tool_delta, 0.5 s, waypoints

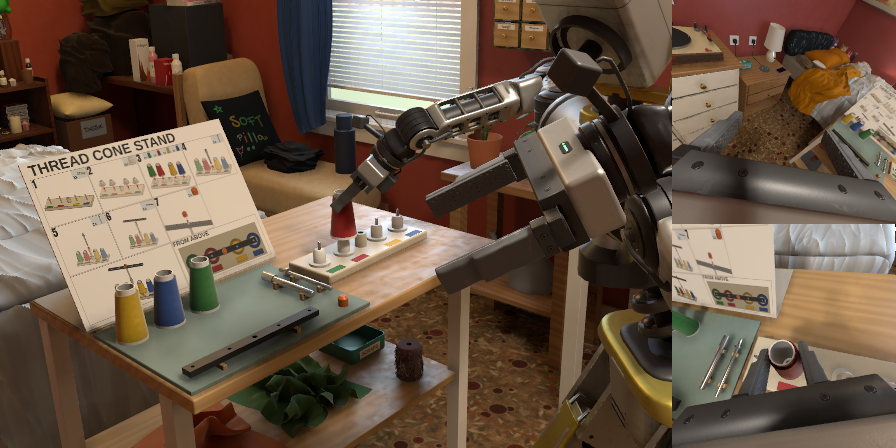R -6 481 1440, -66 71 24, 32 -1 95, 39. L 80 224 576, -88 46 10, 5 -12 99, 110. Base. Camera 1407, -1 34 94, 100 4 0

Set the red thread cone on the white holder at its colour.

R477499522500500500490 L500500500 B500500500
